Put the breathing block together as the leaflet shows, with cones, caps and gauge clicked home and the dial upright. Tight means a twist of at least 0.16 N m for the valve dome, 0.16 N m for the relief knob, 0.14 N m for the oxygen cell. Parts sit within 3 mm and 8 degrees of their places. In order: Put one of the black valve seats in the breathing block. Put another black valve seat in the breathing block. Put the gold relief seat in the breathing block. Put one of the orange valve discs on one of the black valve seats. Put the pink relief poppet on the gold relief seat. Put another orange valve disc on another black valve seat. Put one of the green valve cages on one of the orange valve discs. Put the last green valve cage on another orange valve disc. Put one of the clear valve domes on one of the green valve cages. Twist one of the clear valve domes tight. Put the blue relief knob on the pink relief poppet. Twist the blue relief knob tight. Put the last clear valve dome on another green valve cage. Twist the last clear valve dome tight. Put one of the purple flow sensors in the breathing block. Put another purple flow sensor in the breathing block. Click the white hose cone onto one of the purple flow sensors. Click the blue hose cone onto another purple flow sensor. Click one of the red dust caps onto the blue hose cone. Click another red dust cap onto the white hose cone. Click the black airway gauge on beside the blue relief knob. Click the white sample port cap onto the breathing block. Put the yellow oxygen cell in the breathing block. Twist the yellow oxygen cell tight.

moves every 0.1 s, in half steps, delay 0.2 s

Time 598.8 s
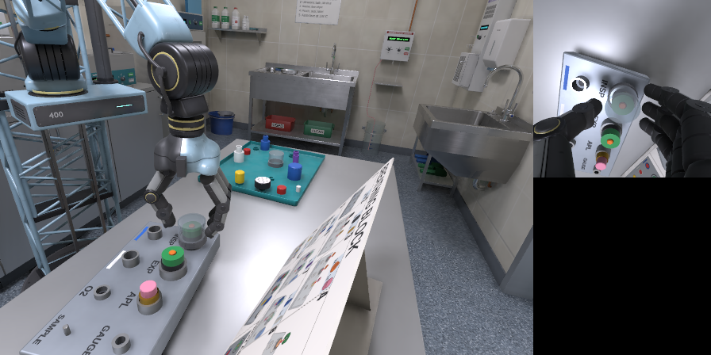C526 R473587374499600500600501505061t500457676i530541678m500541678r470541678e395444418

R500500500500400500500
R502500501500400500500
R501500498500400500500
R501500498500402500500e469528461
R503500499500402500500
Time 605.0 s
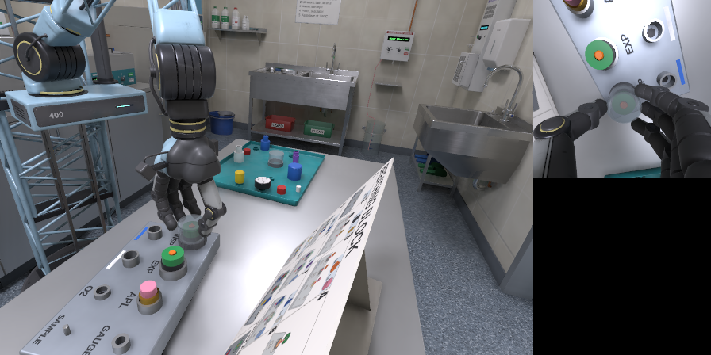C526 R474588374499600500421499561049t500466675i530527676m500538678r470526676e431450457

Rt500500499
R499496502t500500499i500502500m500501500r500502500
R499494502t500499500i500502500m500501500r500502500
R499486502500502500500t500499500i500503500m500502500r500503500
R500482504t500499500
R505480519500492500500t500497500i500504500m500504500r500504500
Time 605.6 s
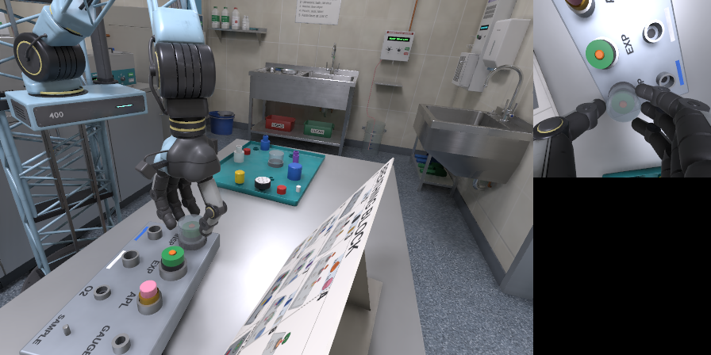C526 R473588374499600500420499560053t500463675i530528676m500539678r470528676e431449457

R510484539500474500500i500507501m500502500r500507501
R518490570500450500500t500497501i500507501m500500499r500508501
R526496598500432500500i500506501m500498500r500506501
R535500614500420500500m500497500
R538500616500416500500
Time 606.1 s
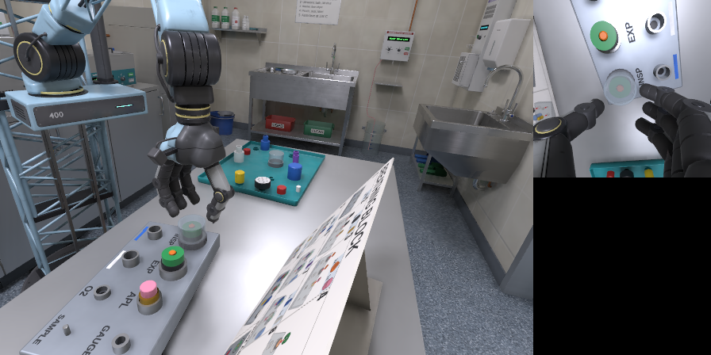C526 R475584379500600500414500550059t500460675i530534677m500542678r470534677e428444461

R543500615500414500500r500501501
R548498613499414502500
R553500613501416503500r500501500
R555500612502416501500
R559500609503416499500
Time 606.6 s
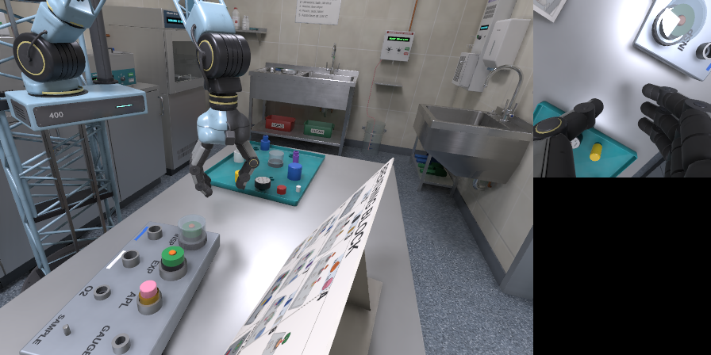C526 R484584409500600499402500479057t500459676i530538678m500539678r470539678e423436471

R562500606501416498500
R567500604500416500500
R570500603502414501500
R574500598502414501500
R577500595501416498500
